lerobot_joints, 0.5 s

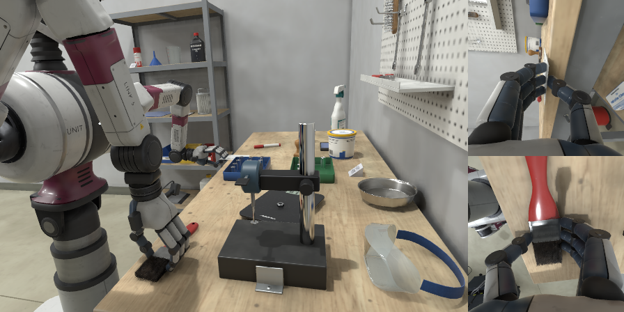R joints 144 1 25 136 -71 -12 96, 349 -104 19, 2 10 -100, 99 -12 1, 45, tips 0 -32 144, 23 30 147, 0 31 147, -23 32 146. L joints 131 80 -54 87 -82 102 11, 258 673 3, 100 -1 -7, -7 0 -100, 0, tips 0 8 144, 23 -6 146, 0 -6 146, -23 -6 146. Torso joints 222. Camera 663 -597 387, -26 93 -27, 97 25 -7
{"right_j1.pos": 143.8, "right_j2.pos": 0.8, "right_j3.pos": 25.2, "right_j4.pos": 135.9, "right_j5.pos": -70.6, "right_j6.pos": -12.4, "right_j7.pos": 95.5, "right_grip.pos": 35, "right_thumb_x.pos": 0.0, "right_thumb_y.pos": -31.6, "right_thumb_z.pos": 144.1, "right_index_x.pos": 23.0, "right_index_y.pos": 30.3, "right_index_z.pos": 146.6, "right_middle_x.pos": 0.0, "right_middle_y.pos": 30.9, "right_middle_z.pos": 146.8, "right_ring_x.pos": -23.0, "right_ring_y.pos": 32.5, "right_ring_z.pos": 145.8, "left_j1.pos": 131.1, "left_j2.pos": 79.7, "left_j3.pos": -54.3, "left_j4.pos": 86.8, "left_j5.pos": -82.1, "left_j6.pos": 102.3, "left_j7.pos": 11.4, "left_grip.pos": 0, "left_thumb_x.pos": 0.0, "left_thumb_y.pos": 8.2, "left_thumb_z.pos": 144.0, "left_index_x.pos": 23.0, "left_index_y.pos": -6.4, "left_index_z.pos": 146.0, "left_middle_x.pos": 0.0, "left_middle_y.pos": -6.2, "left_middle_z.pos": 146.2, "left_ring_x.pos": -23.0, "left_ring_y.pos": -6.2, "left_ring_z.pos": 145.9, "t1.pos": 222.4}

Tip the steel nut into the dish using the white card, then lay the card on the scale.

{"right_j1.pos": 143.5, "right_j2.pos": 14.3, "right_j3.pos": 34.6, "right_j4.pos": 136.2, "right_j5.pos": -69.9, "right_j6.pos": -28.5, "right_j7.pos": 93.4, "right_grip.pos": 24, "right_thumb_x.pos": 0.0, "right_thumb_y.pos": -6.0, "right_thumb_z.pos": 136.0, "right_index_x.pos": 23.0, "right_index_y.pos": 12.1, "right_index_z.pos": 142.4, "right_middle_x.pos": 0.0, "right_middle_y.pos": 11.6, "right_middle_z.pos": 142.1, "right_ring_x.pos": -23.0, "right_ring_y.pos": 28.5, "right_ring_z.pos": 145.6, "left_j1.pos": 138.6, "left_j2.pos": 69.1, "left_j3.pos": -67.6, "left_j4.pos": 97.2, "left_j5.pos": -76.7, "left_j6.pos": 108.6, "left_j7.pos": 13.2, "left_grip.pos": 0, "left_thumb_x.pos": 0.0, "left_thumb_y.pos": -14.8, "left_thumb_z.pos": 130.4, "left_index_x.pos": 23.0, "left_index_y.pos": 4.8, "left_index_z.pos": 140.9, "left_middle_x.pos": 0.0, "left_middle_y.pos": 7.7, "left_middle_z.pos": 139.3, "left_ring_x.pos": -23.0, "left_ring_y.pos": 5.0, "left_ring_z.pos": 141.0, "t1.pos": 222.3}
